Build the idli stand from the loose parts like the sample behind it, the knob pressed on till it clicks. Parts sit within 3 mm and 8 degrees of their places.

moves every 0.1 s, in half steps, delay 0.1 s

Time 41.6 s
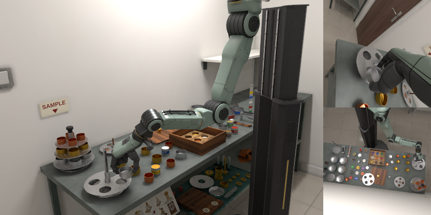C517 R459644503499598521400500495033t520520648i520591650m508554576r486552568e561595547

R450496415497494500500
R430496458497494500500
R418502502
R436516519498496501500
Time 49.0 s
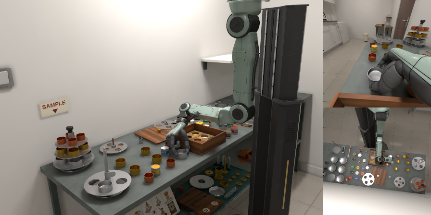C517 R522657573521583449415490448032t519520649i520591650m508552586r486549577e597603566

R489458496500504500500t501511499m500500496r500500497
R474450489500510500500m500500496r500500497
R447454480500518500500m500500496r500501497
R424464470500522500500m500500496r500501497
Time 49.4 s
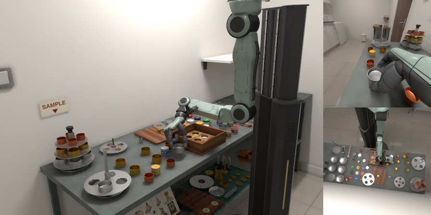C517 R518648571518584448412490453032t520520649i520591650m508552582r486549573e598603565

R414474463498526501500
R412480457498530501500m500501497r500501497
R415486454498534501500
R417488450500536503500
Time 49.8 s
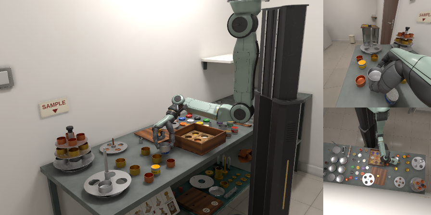C517 R498642563508584446405491472032t520520649i520591650m508552577r486550569e598603566

R423490446500536503500m500501499r500501498
R429490443500536503500
R435490439500538503500
R440490435500536503500
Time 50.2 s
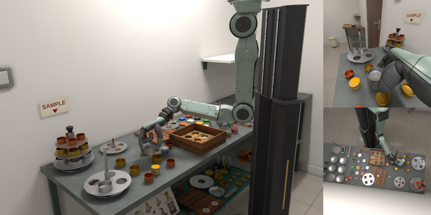C517 R481640550493584446400491497033t520520649i520591650m508554576r486551567e598603567

R449490436500534503500
R453492438501530502500
R459492436501528502500
R462492434498528501500
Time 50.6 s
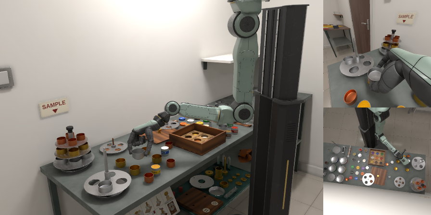C517 R469638536481584449403490521033t520520649i520591650m508554576r486551567e597603568

R462494431498526501500
R463500425501526502500
R465504421501526502500
R466518423500524500500
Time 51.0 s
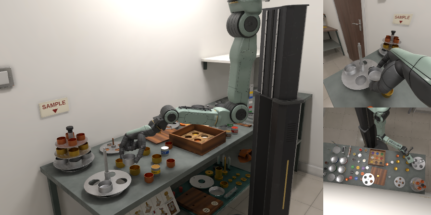C517 R461637521470584454409489540033t520520649i520591650m508554576r486551567e589603567

R471536429498522501500
R480544450498518501500
R492540476500512500500
R498528494500508500500
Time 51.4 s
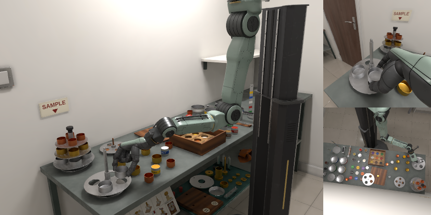C517 R455645508463583459416489553033t520520649i520591650m508554576r486551567e579602560

hold
hold
hold
hold
R498504501
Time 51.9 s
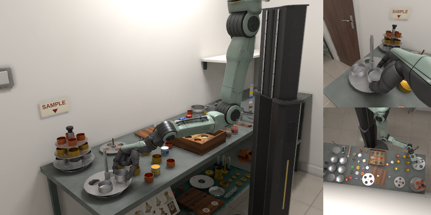C517 R455647507462583460417489555033t520520649i520591650m508554576r486551567e578601559

R497508500502500499500
R497510500
R500514500
R501512502
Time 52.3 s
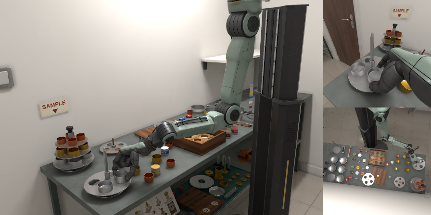C517 R454649507463584460417489555033t520520649i520591650m508554576r486551567e577601559

R500506500
R500504500
hold
hold
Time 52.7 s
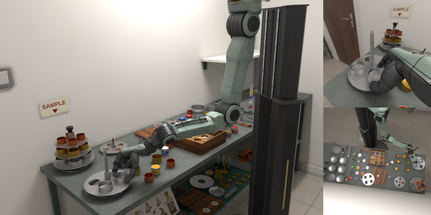C517 R454651507463584460417489555033t520520649i520591650m508554576r486551567e577601559

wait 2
Rt500505499i500495499
R500500500498500501500t500499500i500499500
Ri500501500
hold
R500498500t500499500i500501500
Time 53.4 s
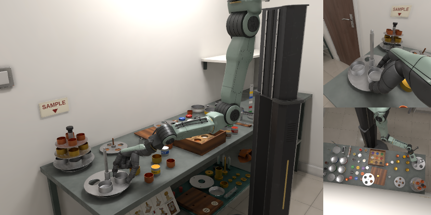C517 R454651507462583460417489555035t520519649i519592650m508554576r486551567e578601559

R500492500i500501500
R500474500t500495500i500505500m500500501r500500501
R503458508499502498500t500493500i500508500m500499506r500498506
R508456540500508497500t500490500i500510500m500500507r500497508
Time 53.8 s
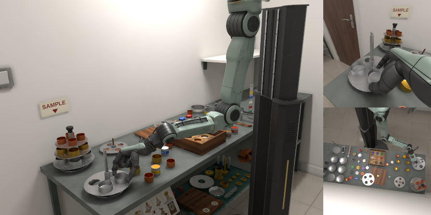C517 R454648507462583460418489556038t519517649i519594650m508554576r486551567e578601559

R514464575503514498500t500494500m500500507r500497508
R519476594503518498500m500500507r500499506
R522488601504522495500t500499500m500499506r500500504
R523494603504524495500r500500503
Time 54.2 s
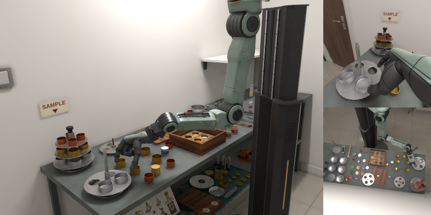C517 R457641521460585464423490563051t520508649i519604650m508553585r486548577e583602563

R523496603505524496500
R523498603505526496500m500500501r500500501
R526498603505528494500
R528498602505528494500
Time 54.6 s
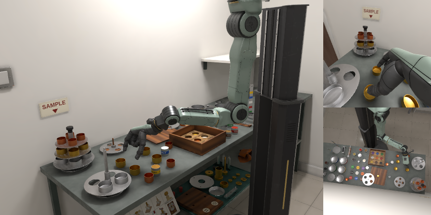C517 R462639545458587474435491576051t519508649i519604650m508552589r486548580e590603567

R529498601504530492500
R534496600504532492500
R535496599504534492500
R540498598504536492500
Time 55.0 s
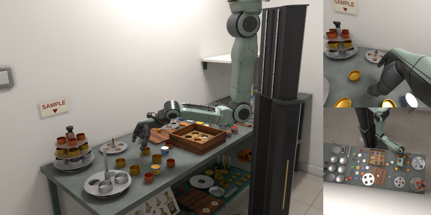C517 R469639567458590485453493588051t519508649i519604650m508552589r486548580e594603568

R543498596504536492500
R545498592503536490500
R548496589501536489500
R552496584501536489500
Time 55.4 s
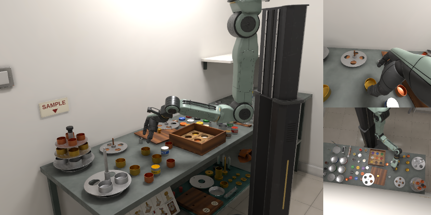C517 R479638589461592497477494597051t519508649i519604650m508552590r486548580e596603568

R554498580501536492500
R556498576501536492500
R561496574500538490500
R565496569499538488500
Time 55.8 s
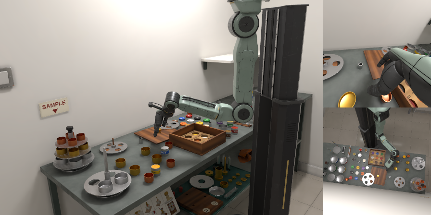C517 R491638607468595506503495600051t519508649i519604650m508552590r486548580e597603568

R568498566497536490500
R571498564498536491500
R576496560498536491500
R581496556497536490500
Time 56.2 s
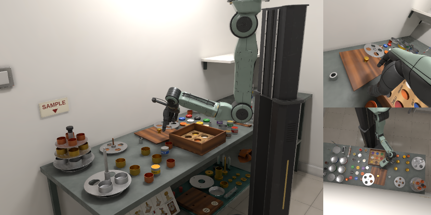C517 R506637622477597511530497595051t519508649i519604650m508552590r486548580e597603568

R585498556496536491500
R588498553496536491500
R593498550496536491500
R597496544496536491500
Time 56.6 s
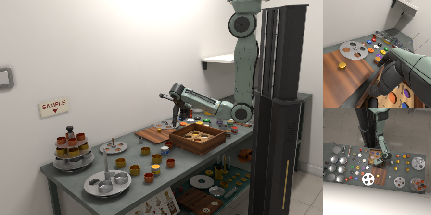C517 R525636634485598512554498584051t519508649i519604650m508552590r486548580e598603567

R598496543495534494500
R600498542495532494500
R602498538495532494500
R601496536495530494500
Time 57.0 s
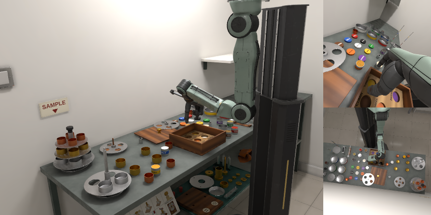C517 R547636643492599509573499568051t519508649i519604650m508552590r486548580e599603565

R602498535495528494500
R604500531495526494500
R605504528496526495500
R603514529496524495500
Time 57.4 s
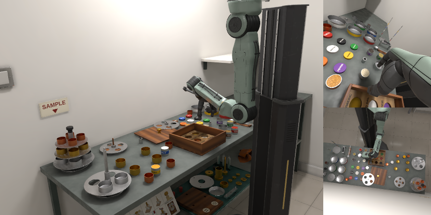C517 R570635651497600505586500552051t519508649i519604650m508552590r486548580e599603563

R599528527495524496500
R584548524495522496500
R565562519496520495500
R537558509499514496500
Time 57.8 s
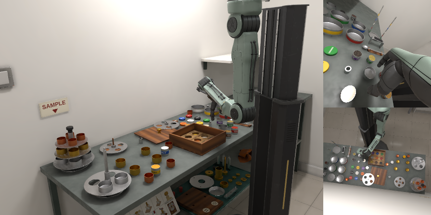C517 R591641656498600501593501536051t519508649i519604650m508552590r486548580e597603563

R515546503500510497500
R504526502
hold
hold
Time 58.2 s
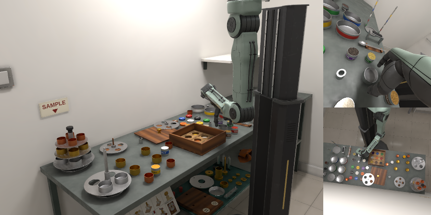C517 R596651657500600500596500528051t519508649i519604650m508552590r486548580e596603564

hold
hold
R499512506t500503500i500498500
R500522510t500505500i500496500
R500522513
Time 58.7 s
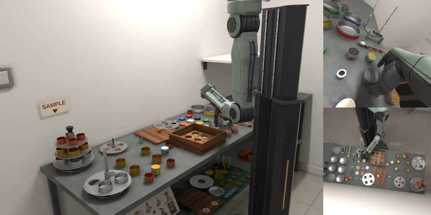C517 R596652658500600500596500528051t519508649i519604650m508552590r486548580e596603564

R500518510t500504500i500496500
R501514504t500504500i500496500
R500510500t500504500i500496500
Rt500504500i500495500
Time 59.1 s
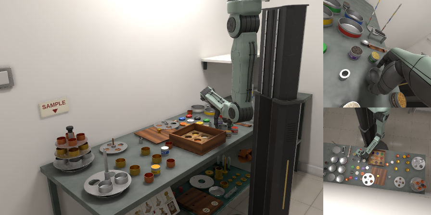C517 R596656660500600500596500528043t520514649i519598650m508552590r486548580e595603565

R500502500t500504500i500495500
Rt500504500i500495500
Rt500504500i500494500
Rt500499500i500498500
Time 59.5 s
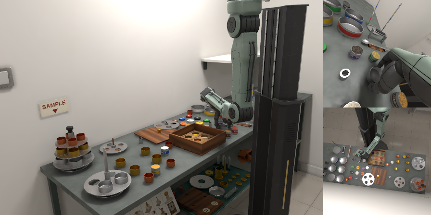C517 R596657660500600500596500528035t519518649i519592650m508552590r486548580e595603565

Rt500503499i500496499m500500499r500500499
R500498500t500507499i501493499m500500497r500500497
R500480500t501511499i502490499m500500496r500500496
R497456500500498500500m500500496
R485430497500486500500t501511499i501489499m500500496r500500497
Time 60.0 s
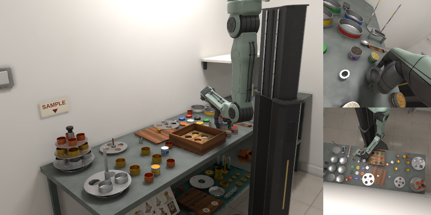C517 R596654660500600500596500528033t520519649i520590650m508552586r486548576e595603565

R464416492500474500500m500500496r500500497
R431424485500466500500m500500496r500500497
R400442478497462500500m500500496r500501497
R382466474497458500500m500500496r500501497
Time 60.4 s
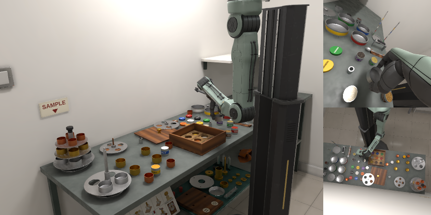C517 R585638657500600501588499547033t520519649i519590650m508552581r486548573e596603564

R374484473498456501500
R377496471500456503500t500511499m500501497r500501497
R384500470500456503500
R391502470498456501500
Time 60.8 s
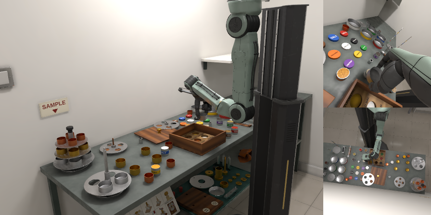C517 R558634651501600501568499573033t520519649i519590650m508553577r486550569e597603566

R394500470497456502500m500501499r500502499
R396500469498456504500
R400502468500456503500
R406502466500454503500
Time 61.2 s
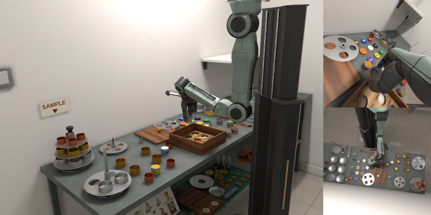C517 R536634644501600501541499591034t520519649i519590650m508554576r486552568e595603568

R410500465500454503500
R414500463498456501500
R415500462498456501500
R418502462500454503500
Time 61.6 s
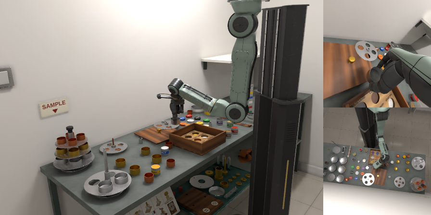C517 R516634636501600501508499600034t520520649i519590650m508554576r486552568e592603569

R421502460500454503500
R424500457497456502500
R425500454497456502500
R428500452500456503500
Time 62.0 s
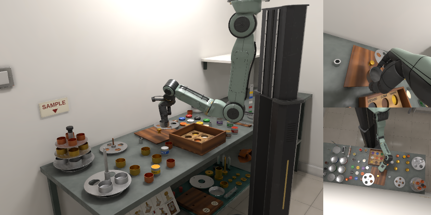C517 R500634627501600500474500597034t520520649i519590650m508554576r486552568e589603570

R432502451500456503500
R434500450498456501500
R434500447498454501500
R437500445498454501500
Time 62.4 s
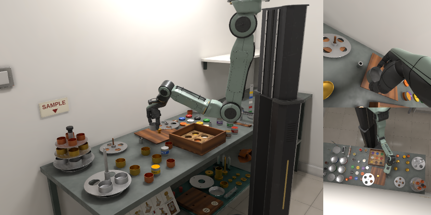C517 R485634616501600500444500583034t520520649i519590650m508554576r486552568e585603571

R439500443498456501500
R441500442500456503500
R443502438500456503500
R445502434498456501500
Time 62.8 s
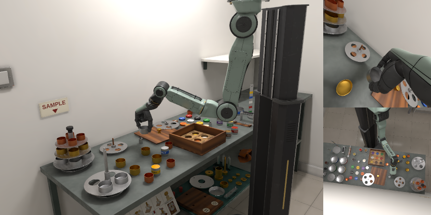C517 R472634604500600501420500559034t520520649i519590650m508554576r486552568e580602572

R446500433498456501500
R449500430498454501500
R450500428498454501500
R449500423498456501500
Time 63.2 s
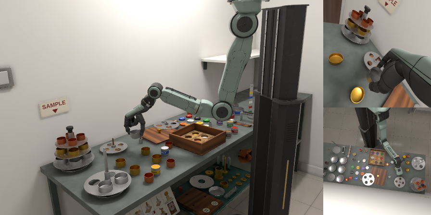C517 R461634589501600501404500529034t520520649i519590650m508554576r486552568e573601572

R451500419498456501500
R454500417497456500500
R454500414497456500500
R455500408498456501500
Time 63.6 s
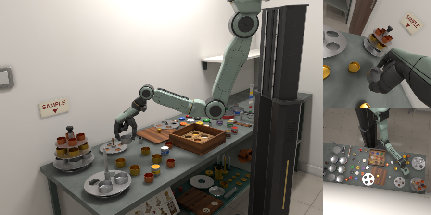C517 R450634571501600501400501496034t520520649i519590650m508554576r486552568e564598571

R456500406498456501500
R456500403498456501500
R457500397498456501500
R456500390497456500500
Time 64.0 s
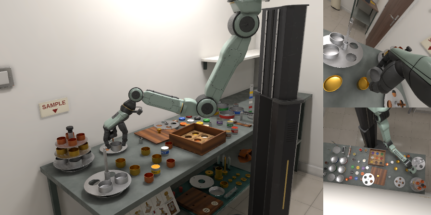C517 R441634550500600501407501463034t520520649i519590650m508554576r486552568e553594568

R457500384497456500500
R459504383498458501500
R461508384498460501500
R467516401497466500500
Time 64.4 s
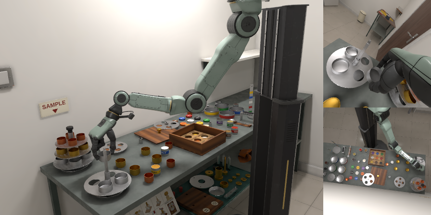C517 R432635525500600501424501435034t520520649i519590650m508554576r486552568e538586561

R474524424496474501500
R479530436497478502500
R483534448498482501500
R490542467498484501500
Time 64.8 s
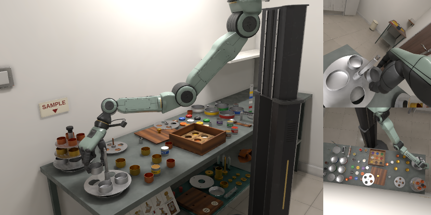C517 R426641509500600501438501421034t520520649i519590650m508554576r486552568e526575554

R495542484498486501500
R498524494
R499506498
hold
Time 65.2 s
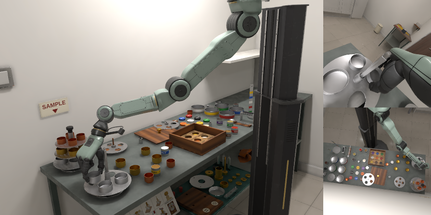C517 R425647505500600500445500417034t520520649i519590650m508554576r486552568e519568551

hold
hold
R497504500
R496508501
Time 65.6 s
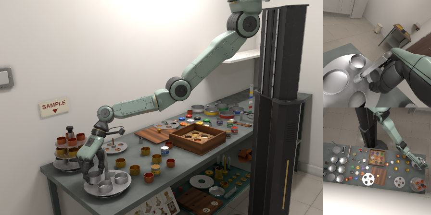C517 R425647505500600500444500417034t520520649i519590650m508554576r486552568e519568552

R498510501
R500512500
R500512500
R500508500
